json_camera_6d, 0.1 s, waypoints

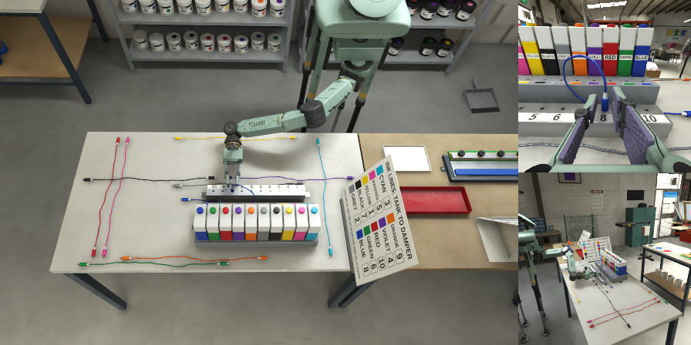R -111 39 1560, 1 91 -40, -100 0 -4, 24. Base. Camera 1434, 3 -51 -86
{"arm": {"position": [-0.111, 0.039, 1.560], "rotation": [0.040, -0.404, -0.914, -0.999, -0.003, -0.042], "gripper": 0.024}, "base": [0.000, 0.000, 0.000]}

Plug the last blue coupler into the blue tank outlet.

{"arm": {"position": [-0.096, 0.004, 1.566], "rotation": [0.139, -0.323, -0.936, -0.990, -0.032, -0.136], "gripper": 0.024}, "base": [0.000, 0.000, 0.000]}
